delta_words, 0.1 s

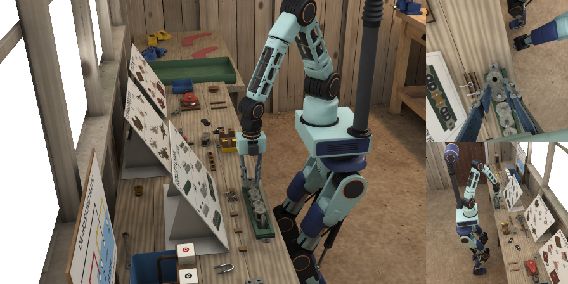R 103 950 1522, 0 100 0, 99 0 12, 29. Base. Camera 1007, -2 46 89, 100 3 0

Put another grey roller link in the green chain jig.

R down 2 tipaway 0 open 13 B500500500
